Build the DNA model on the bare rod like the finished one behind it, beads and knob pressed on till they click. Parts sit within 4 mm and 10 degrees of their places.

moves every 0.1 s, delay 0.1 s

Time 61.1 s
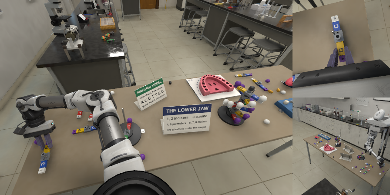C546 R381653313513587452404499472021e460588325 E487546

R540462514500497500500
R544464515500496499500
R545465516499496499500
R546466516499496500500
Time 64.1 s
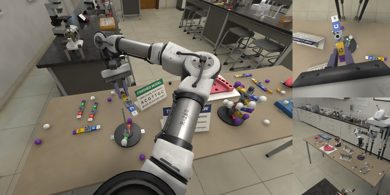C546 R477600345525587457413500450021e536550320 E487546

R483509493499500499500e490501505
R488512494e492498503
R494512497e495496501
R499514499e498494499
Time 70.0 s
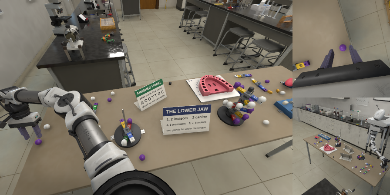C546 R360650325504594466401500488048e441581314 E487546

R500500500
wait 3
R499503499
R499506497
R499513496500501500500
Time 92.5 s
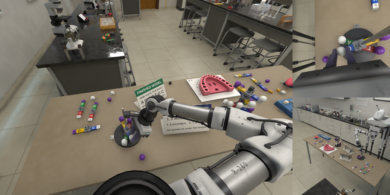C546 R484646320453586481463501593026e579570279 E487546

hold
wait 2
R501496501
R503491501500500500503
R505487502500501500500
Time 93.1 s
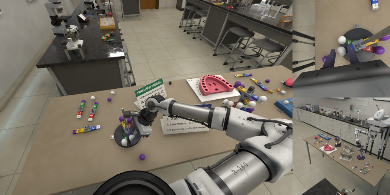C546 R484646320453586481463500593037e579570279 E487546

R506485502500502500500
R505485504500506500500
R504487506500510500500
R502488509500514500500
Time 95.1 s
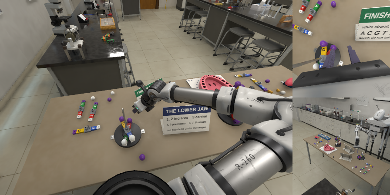C546 R491633356463586534569501572040e574551280 E487546

R517500520500520500500e502512503
R519501519501521500500e503513502
R521501517500521500500
R521500515500520500500
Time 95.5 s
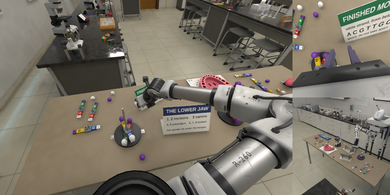C546 R498633364475586544587500550040e574553282 E487546

R523501513500520500500
R524501512500520500500
R525501511500520499500
R525501510500520499500
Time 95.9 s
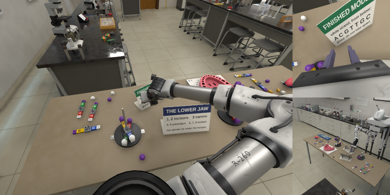C546 R507633370488586549597501523040e574553282 E487546

R525501509500520500500
R525501509500520500500
R525501509500520500500
R524501509500520500500
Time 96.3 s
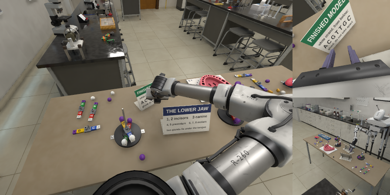C546 R517633374503586550600500495040e574554283 E487546

R523502509500519500500
R520502509500517499500
R515502508499514499500
R509501506500509500500
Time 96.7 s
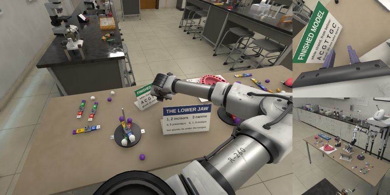C546 R527634377516586548595500468040e573555286 E487546

R505500504500505500500
R503500502500503500500
hold
hold
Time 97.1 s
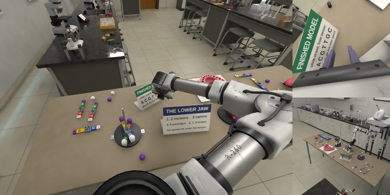C546 R530634379521586546591500459040e572556288 E487546

hold
B500499500
B501497500
B501495500
B502492500
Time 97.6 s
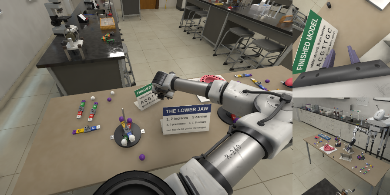C546 R530634379521586546591500459040e572556288 E487546

B502488500
B503485500
B504482500
B505480499
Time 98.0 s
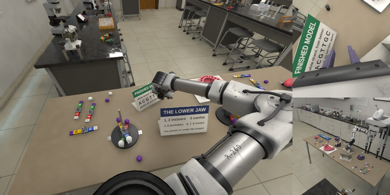C546 R530634379521586546591500459040e572556288 E487546

B505477499
B505474500
B506471500
B507469500
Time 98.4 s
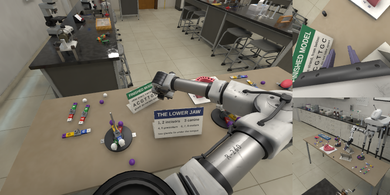C546 R530634379521586546591500459040e572556288 E487546

B508467500
B508465500
B508463500
B508461500
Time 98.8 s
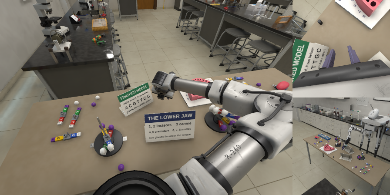C546 R530634379521586546591500459040e572556288 E487546

B509459500
B509458499
B509456499
B510455500
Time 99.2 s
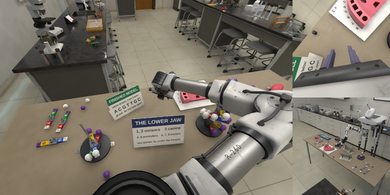C546 R530634379521586546591500459040e572556288 E487546

B510454500
B510453500
B510453500
B511452500
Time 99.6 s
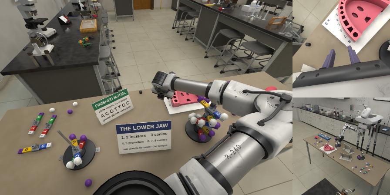C546 R530634379521586546591500459040e572556287 E487546

B511452499
B510452499
B510452500
B510452500
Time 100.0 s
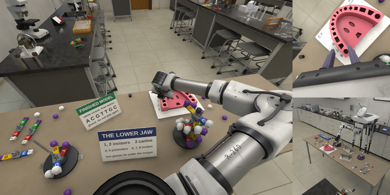C546 R530634379521586546591500459040e572556287 E487546

B510453500
B510454499
B510454500
B510455500
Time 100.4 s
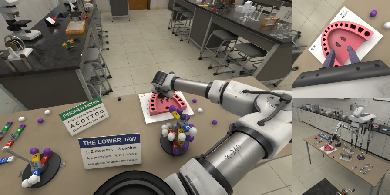C546 R530634379521586546591500459040e572556288 E487546

B510457500
B509458499
B509460500
B508462500
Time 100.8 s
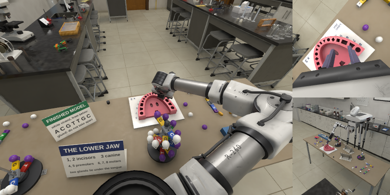C546 R530634379521586546591500459040e572556288 E487546

B508464500
B507465499
B507467500
B507470500
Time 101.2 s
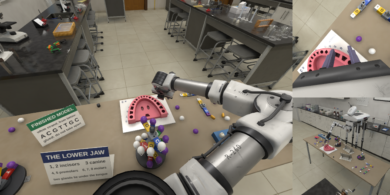C546 R530634379521586546591500459040e572556288 E487546

B506473500
B505476500
B505478500
B504481500
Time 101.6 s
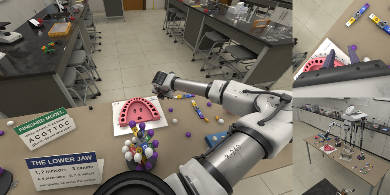C546 R530634379521586546591500459040e572556287 E487546

B504483500
B503486500
B502489500
B501493500
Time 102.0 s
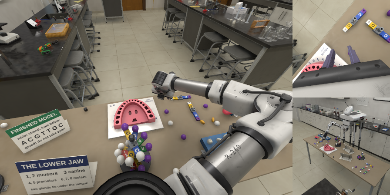C546 R530634379521586546591500459040e572556288 E487546

B501496500
hold
hold
hold
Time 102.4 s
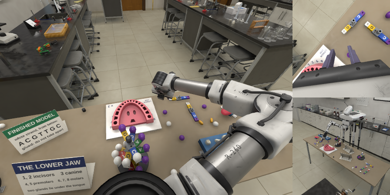C546 R530634379521586546591500459040e572556288 E487546

hold
E510499
E535498
E569496
E603495
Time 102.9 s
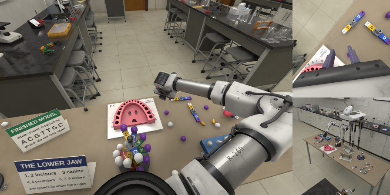C545 R535634378522586545590500455040e574556285 E490546

E628494
E641493
E639493
E623494
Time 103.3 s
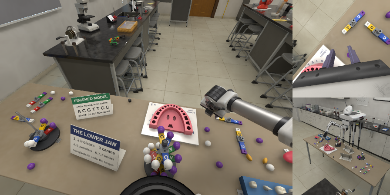C544 R600635345540586530560500420040e593556245 E516544

E593495
E556497
hold
hold
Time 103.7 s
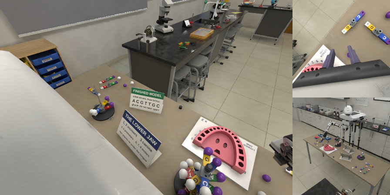C543 R642636290549586510520500402040e592557203 E542543

hold
hold
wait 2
R500498500500501500500
R501496500500503500500
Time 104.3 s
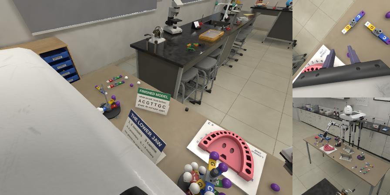C543 R644636285550586508516500401040e591557200 E544543

R503493499500507500500
R506493498500510500500
R510494498500514500500
R514497497500516500500
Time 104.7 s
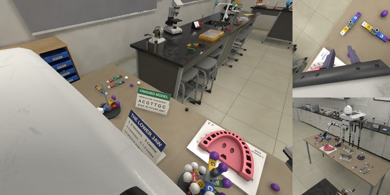C543 R646633285550586503505500400040e592556201 E544543

R518501497500518500500
R522505496499519501500
R524508497499519501500
R525510498500519500500
